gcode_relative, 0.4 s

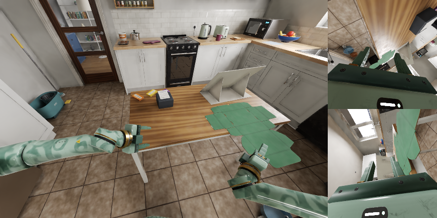R 433 -405 123, 73 -68 1, 0 -1 -100, 44. L 444 116 136, 56 -50 -66, 76 0 64, 70. Base. Camera 157 8 596, 73 7 -68, 10 -100 0

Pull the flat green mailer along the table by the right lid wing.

T1 G91 G1 X15.4 Y3.9 Z-76.1 A0.2 B-0.2 C1.0 S43.9
